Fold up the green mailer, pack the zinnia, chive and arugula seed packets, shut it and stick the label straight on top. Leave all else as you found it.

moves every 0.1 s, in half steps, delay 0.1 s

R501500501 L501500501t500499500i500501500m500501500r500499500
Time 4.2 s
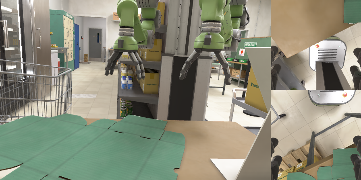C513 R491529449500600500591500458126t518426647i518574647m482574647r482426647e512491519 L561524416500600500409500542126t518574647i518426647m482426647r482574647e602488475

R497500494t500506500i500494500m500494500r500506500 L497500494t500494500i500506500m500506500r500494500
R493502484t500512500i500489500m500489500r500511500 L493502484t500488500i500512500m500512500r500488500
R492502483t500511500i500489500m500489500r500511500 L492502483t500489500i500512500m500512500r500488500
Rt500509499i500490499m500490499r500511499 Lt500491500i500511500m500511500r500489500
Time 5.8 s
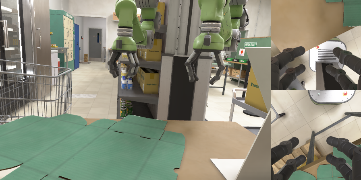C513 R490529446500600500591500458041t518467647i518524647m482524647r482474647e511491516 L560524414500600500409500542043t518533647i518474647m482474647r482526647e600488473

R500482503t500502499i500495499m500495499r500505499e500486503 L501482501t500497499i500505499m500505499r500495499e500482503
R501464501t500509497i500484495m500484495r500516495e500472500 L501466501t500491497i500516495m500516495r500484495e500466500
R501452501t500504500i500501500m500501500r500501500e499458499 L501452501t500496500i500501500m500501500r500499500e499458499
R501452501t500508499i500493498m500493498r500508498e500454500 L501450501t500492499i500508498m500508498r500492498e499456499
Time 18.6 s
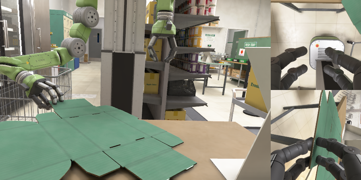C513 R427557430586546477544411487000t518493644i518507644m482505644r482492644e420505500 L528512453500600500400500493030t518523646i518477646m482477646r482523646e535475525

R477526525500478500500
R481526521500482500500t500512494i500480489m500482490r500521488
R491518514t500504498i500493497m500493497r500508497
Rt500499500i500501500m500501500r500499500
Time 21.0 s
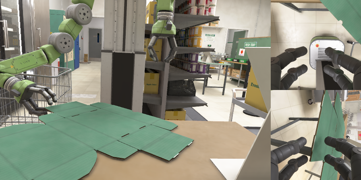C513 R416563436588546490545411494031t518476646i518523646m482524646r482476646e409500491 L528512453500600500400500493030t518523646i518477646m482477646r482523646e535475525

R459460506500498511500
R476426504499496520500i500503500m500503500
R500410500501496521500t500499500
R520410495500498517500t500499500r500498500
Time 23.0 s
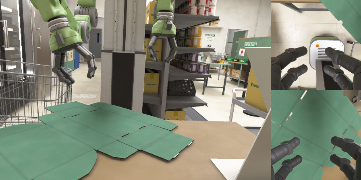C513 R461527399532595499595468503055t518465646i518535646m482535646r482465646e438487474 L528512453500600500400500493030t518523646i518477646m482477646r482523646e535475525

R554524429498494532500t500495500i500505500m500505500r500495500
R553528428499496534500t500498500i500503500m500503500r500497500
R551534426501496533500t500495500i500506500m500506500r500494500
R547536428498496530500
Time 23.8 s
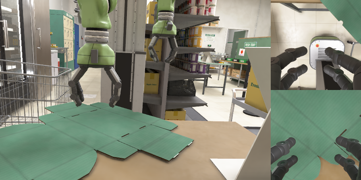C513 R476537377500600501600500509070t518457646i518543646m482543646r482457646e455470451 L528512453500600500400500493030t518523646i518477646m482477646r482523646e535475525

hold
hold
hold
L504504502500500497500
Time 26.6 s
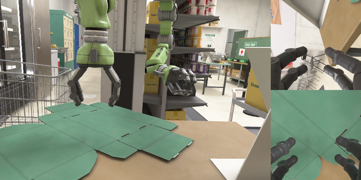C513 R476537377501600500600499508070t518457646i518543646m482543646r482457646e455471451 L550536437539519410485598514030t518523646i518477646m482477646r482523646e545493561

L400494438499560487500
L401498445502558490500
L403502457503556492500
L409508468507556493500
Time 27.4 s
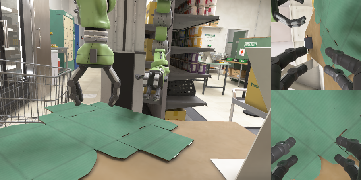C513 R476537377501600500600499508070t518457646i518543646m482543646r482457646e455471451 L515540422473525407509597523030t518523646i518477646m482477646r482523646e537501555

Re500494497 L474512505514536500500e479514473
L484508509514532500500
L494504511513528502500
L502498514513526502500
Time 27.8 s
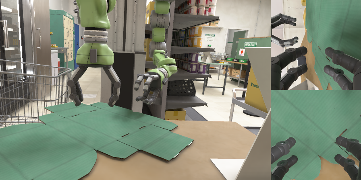C513 R476537377501600500600499508070t518457646i518543646m482543646r482457646e455470451 L509543424451534420516594530030t518523646i518477646m482477646r482523646e533504550

L507496516511524503500
L511494517508522503500
L514494520507520502500
L516492520507518502500
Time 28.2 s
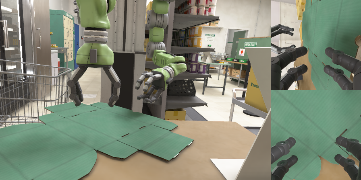C513 R476537377501600500600499508070t518457646i518543646m482543646r482457646e455471451 L511542428437539432520592534030t518523646i518477646m482477646r482523646e530504544

L516492520506516500500
L516494520504514499500
L516496520506514497500
L515496519504512499500
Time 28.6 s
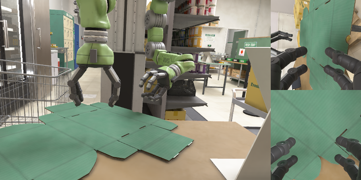C513 R476537377501600500600499508070t518457646i518543646m482543646r482457646e455471451 L514541432431542441524590536030t518523646i518477646m482477646r482523646e529504540

L515498516503510497500
L512500513503508497500
L510498510
L508498509501504499500
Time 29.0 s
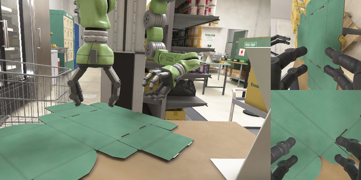C513 R476537377501600500600499508070t518457646i518543646m482543646r482457646e455471451 L517541435428543446527589536030t518523646i518477646m482477646r482523646e529504538

hold
hold
hold
R500500503 L500502503
R500512503e501512499 L500512503e500514500
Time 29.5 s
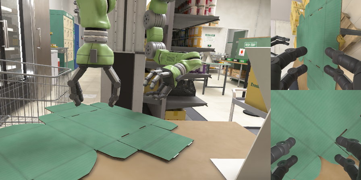C513 R476537377501600500600499508070t518457646i518543646m482543646r482457646e455471451 L518541436428544447528589536030t518523646i518477646m482477646r482523646e529504538

R500530503e501528499 L499530501e500532500
R497546503e500540497 L499544501e501544499
R499548501e500542497 L499550501e501544499
R499546501e500542497 L499548501e501544499
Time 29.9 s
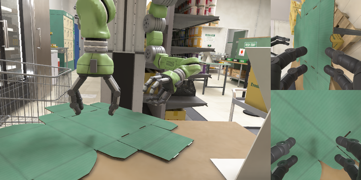C513 R476546377500600500600499508070t518457646i518543646m482543646r482457646e455478451 L518550436428544447528589536030t518523646i518477646m482477646r482523646e529512538

R500536503e501540499 L499536501e500544500
R500520503e501530499 L500520503e500534500
Re501514499
hold
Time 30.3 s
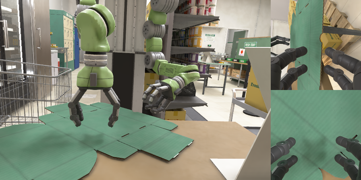C513 R476551377501600500600499508070t518457646i518543646m482543646r482457646e455485451 L518555436428544447527589536030t518523646i518477646m482477646r482523646e528519538

hold
hold
L499504499
L493528493499500499500t500498500i500503500m500503500r500497500
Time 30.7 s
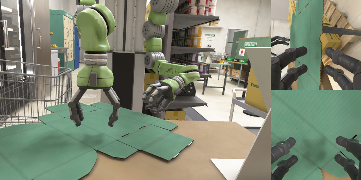C513 R476551377501600500600499508070t518457646i518543646m482543646r482457646e455484451 L518555436428544447528589536030t518523646i518477646m482477646r482523646e529519538

L488550487t500494499i500509498m500509498r500491498
L481542480t500499500i500502500m500502500r500498500
L478516474t500494499i500508498m500508498r500492498
L473502465t500501501i500498501m500498501r500502501
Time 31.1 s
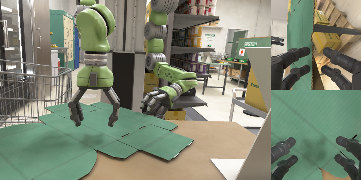C513 R476551377501600500600499508070t518457646i518543646m482543646r482457646e455484451 L514563431428544447528589536021t518519646i518482645m482482645r482518645e531520535

L471498464
L479498475
hold
hold
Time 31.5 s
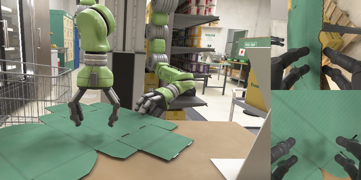C513 R476551377501600500600499508070t518457646i518543646m482543646r482457646e455485451 L510563426428544447528589536023t518520647i518481646m482481646r482519646e533521532

Lt500497500i500502500m500502500r500498500
Lt500496499i500504499m500504499r500496499
Lt500489496i500515495m500515495r500485495
Lt500499500i500501500m500501500r500499500
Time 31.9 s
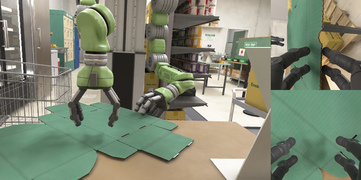C513 R476551377501600500600499508070t518457646i518543646m482543646r482457646e455485451 L510563426428544446528589536013t518515645i518486645m482486645r482514645e533521532

Lt500493498i500509497m500509497r500491497
Lt500504502i500494503m500495503r500505503
Lt500501501i500498502m500498502r500502502
Lt500499500i500501500m500501500r500500501
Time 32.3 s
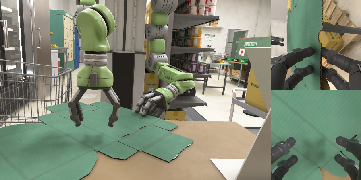C513 R476551377501600500600499508070t518457646i518543646m482543646r482457646e455485451 L510563426428544446528589536012t518514646i518487646m482487646r482513646e533521532

Lt500488495i500517493m500517493r500484493
Lt500479490i500528485m500528485r500472485
Lt500501501i500498502m500499501r500501501
Lt500494498i500505499m500511496r500493497
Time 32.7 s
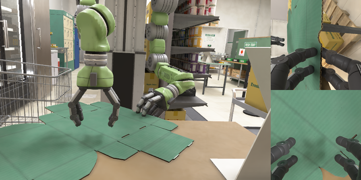C513 R476551377501600500600499508070t518457646i518543646m482543646r482457646e455485451 L510563426428544446528589535000t518510645i518495643m482491645r482507644e533521532

Lt500487494i500514493m500520490r500483492
L499498501500500500500t500484491i500519489m500524487r500479488
Lt500481490i500522487m500527484r500476486
Li500522486m500528483r500476485
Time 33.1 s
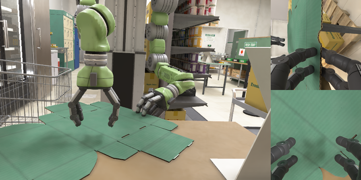C513 R476551377501600500600499508070t518457646i518543646m482543646r482457646e455484451 L510563426428544446528589535000t518509645i518495643m482491645r482506644e533521532

Lt500482490
Li500523486r500476485
L493498501506496497500
L484494501507490496500
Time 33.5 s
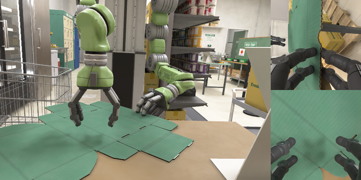C513 R476551377501600500600499508070t518457646i518543646m482543646r482457646e455484451 L510562426428544446528589536000t518509645i518495643m482491645r482506644e533520532

L477494499509486495500
L476496501509482495500
L476498501509480495500
L476500506507478496500
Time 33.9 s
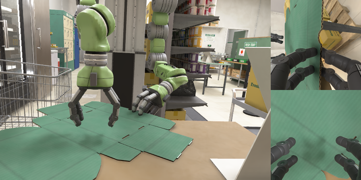C513 R476551377501600500600499508070t518457646i518543646m482543646r482457646e455484451 L506561425437549440526586543000t518509645i518495643m482491645r482506644e533519538

L476502509507476496500
L476502512506476497500
L476502515504474499500
L475502518504474499500
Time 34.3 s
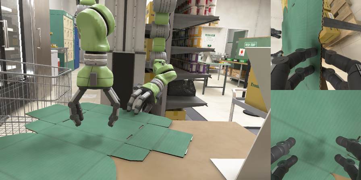C513 R476551377501600500600499508070t518457646i518543646m482543646r482457646e455484451 L501561427448552432519585549000t518510645i518495643m482491645r482506644e535517546

L480504522504472499500
L484504526503472500500
L488504531500474500500i500521487
L492506532499474501500
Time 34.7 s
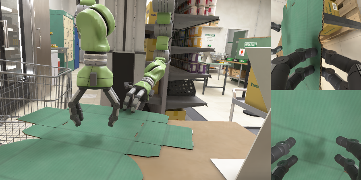C513 R476551377501600500600499508070t518457646i518543646m482543646r482457646e455484451 L498561430460552424511585552000t518510645i518495643m482491645r482506644e540515551

L498506535497476500500
L502504537497476500500
L506504536497478500500
L506504533494480500500
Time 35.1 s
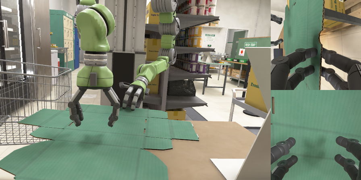C513 R476551377501600500600499508070t518457646i518543646m482543646r482457646e455484451 L497561437473549417503587550000t518509645i518495643m482491645r482506644e549512554

L508506531494482500500
L505502526493484501500
L504500516494490500500
hold
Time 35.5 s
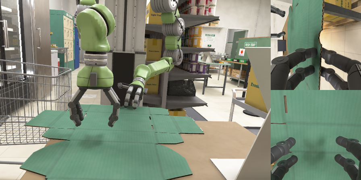C513 R476551377501600500600499508070t518457646i518543646m482543646r482457646e455484451 L499562442482543412497589545000t518509645i518495643m482492644r482506644e559513553

hold
hold
R484520509500506503500 L500504503503504500500t500484491i500518490m500524486r500478487
R474540516500512503500 L498508504503508500500t500485492i500516492m500522488r500480489
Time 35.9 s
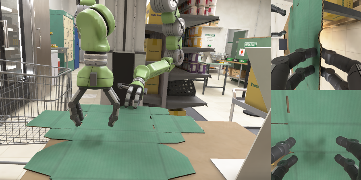C513 R475552377500600500600500507070t518457646i518543646m482543646r482457646e455485452 L499562442481544412498589545000t518509645i518495643m482492644r482506644e559513554

R478546515 L498508504500506500500t500486493i500515493m500521489r500481490
R491534505 Lt500487493m500520489r500482490
R499524501 Li500514493m500519490r500483491
R500516500 L499498501t500488494r500484491
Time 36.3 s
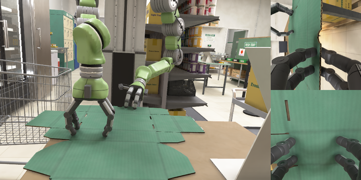C513 R472560379500600500600500503070t518457646i518543646m482543646r482457646e453488453 L499562443479543412499590544000t518509645i518495643m482491644r482506644e559513555

L499470499506502500500i500513493m500518491
Rr500500501 L500436494510500502500r500484492
R498512504m500501501 L500410486516500502500
Ri500500501 L501402475523500501500
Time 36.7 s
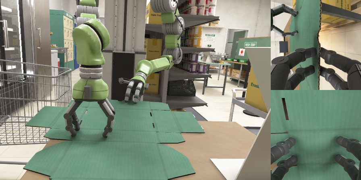C513 R472560379500600500600500503070t518457646i518543646m482543646r482457646e453488453 L499554442479546414499588548000t518509645i518495643m482492644r482506644e558511556

L498398463525500501500
L497400453525502501500t500490495m500516492
Ri500500501 L497402442524502502500
L497408433523500501500
